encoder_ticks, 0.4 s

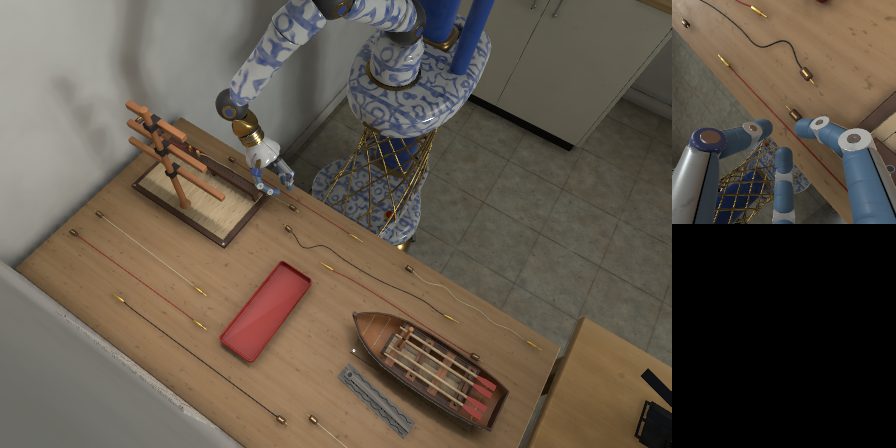R joints 12 47 -14 95 48 63 29, 530 -52 96, 2 54 -84, 12 -83 -54, 26, tips 0 -21 146, 18 10 146, -18 11 147. Torso joints 589. Base. Camera 1043 387 1152, -42 -22 -88, -55 83 6
2182,2586,1884,3126,2592,2764,2378,26,0,-21,146,18,10,146,-18,11,147,589,0,0,2048

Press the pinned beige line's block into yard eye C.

2191,2626,1882,3099,2609,2783,2436,26,0,-22,146,18,10,146,-18,10,146,589,0,0,2048
